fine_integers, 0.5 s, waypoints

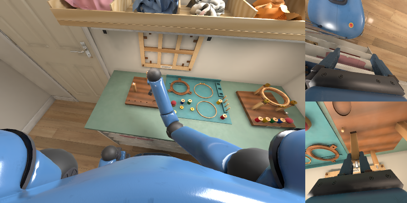R 624 -25 957, 50 -8 -86, 15 99 0, 23. L 161 212 737, 0 0 -100, 0 100 0, 94. Base. Camera 100 0 1525, 55 0 -84, 0 -100 0
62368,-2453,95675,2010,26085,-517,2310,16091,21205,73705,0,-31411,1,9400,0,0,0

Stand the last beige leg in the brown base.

62410,-2342,94741,1794,26108,-524,1208,16128,21192,73722,-3,-31411,-4,9400,22,49,5
